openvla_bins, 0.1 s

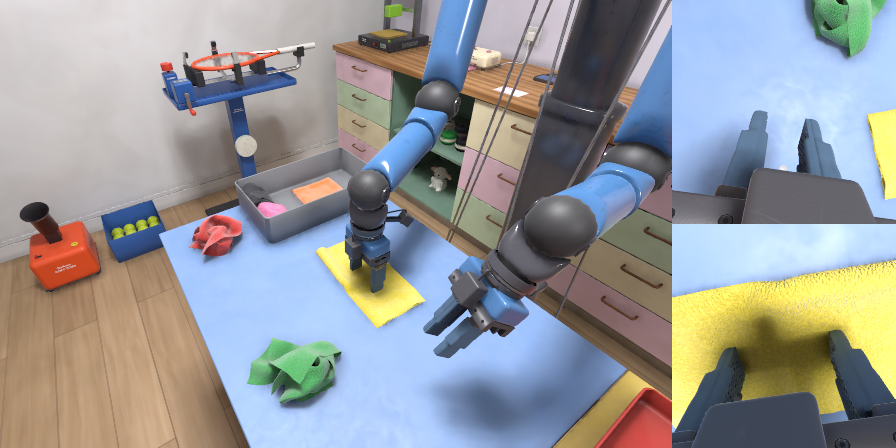R 67 113 816, 3 79 62, -52 -51 68, 70. L 153 168 538, -52 74 43, -21 -60 78, 28. Base. Camera 607, -3 -79 -62

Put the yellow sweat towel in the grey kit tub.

128 128 128 128 128 128 174 128 128 128 128 128 128 75 128 128 128
